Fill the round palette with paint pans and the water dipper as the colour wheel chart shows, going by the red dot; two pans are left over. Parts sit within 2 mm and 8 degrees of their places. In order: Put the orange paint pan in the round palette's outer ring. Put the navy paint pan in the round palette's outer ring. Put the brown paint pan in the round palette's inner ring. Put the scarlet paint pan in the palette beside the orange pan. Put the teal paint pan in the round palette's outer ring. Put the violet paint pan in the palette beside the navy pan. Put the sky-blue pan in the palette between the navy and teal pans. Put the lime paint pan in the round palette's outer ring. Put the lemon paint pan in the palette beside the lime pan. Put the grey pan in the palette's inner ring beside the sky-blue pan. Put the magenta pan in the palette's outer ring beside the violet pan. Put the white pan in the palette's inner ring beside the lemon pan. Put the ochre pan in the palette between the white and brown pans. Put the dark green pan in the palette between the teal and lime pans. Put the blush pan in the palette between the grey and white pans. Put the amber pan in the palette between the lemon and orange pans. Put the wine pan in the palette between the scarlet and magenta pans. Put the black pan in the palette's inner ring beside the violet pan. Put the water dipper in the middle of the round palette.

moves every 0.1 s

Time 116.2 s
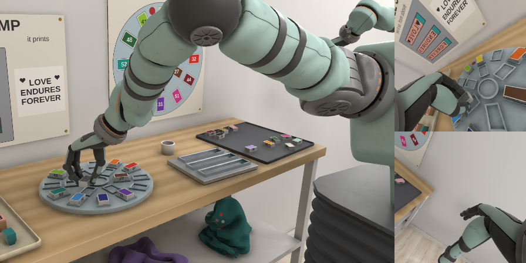C518 R608545574500600500444500583081t513490603i518589604m503590605e695510549 L449587433496600501598504483014t512474604i517448605m503447605e505499376

L501506500
L502502500
hold
L501498499
hold
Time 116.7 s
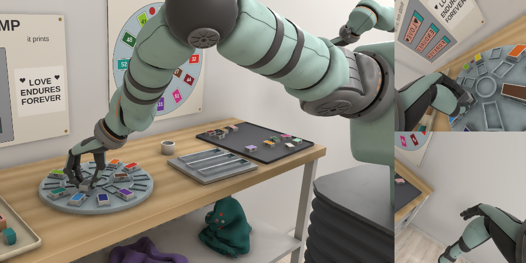C518 R608545574500600500444500583081t513490603i518589604m503590605e695510549 L449588433495600501598505483014t512474604i517448605m503447605e504499377

hold
hold
Lt502484495
hold
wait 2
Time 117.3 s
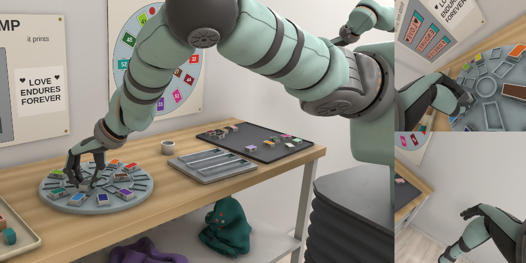C518 R608545574500600500444500583081t513490603i518589604m503590605e695510549 L449588433495600501598505483014t512474604i517448605m503447605e504499377

hold
L502499501
hold
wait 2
L502499500501500500500
